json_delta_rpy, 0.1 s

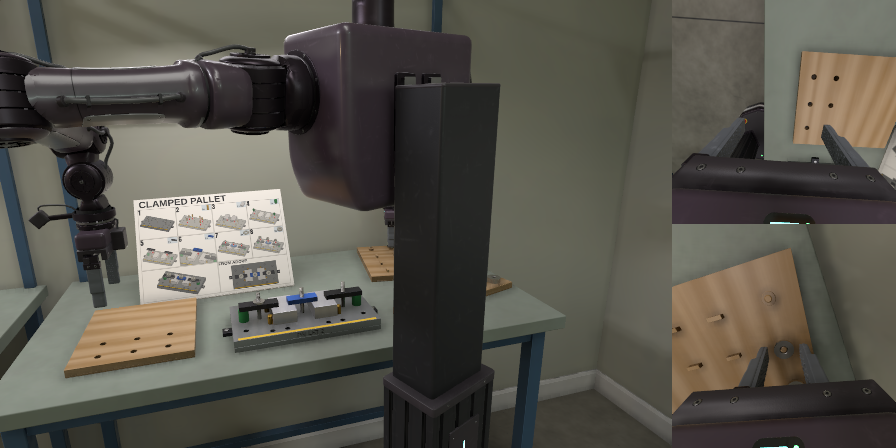R 525 -519 47, 0 0 -100, 74 -67 0, 40. L 347 409 194, 0 0 -100, 91 -40 0, 102. Base. Camera -537 547 525, 76 -59 -27, -62 -79 -2

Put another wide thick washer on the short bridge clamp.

{"right": {"position": {"x": 0.2, "y": -0.2, "z": -1.2}}}
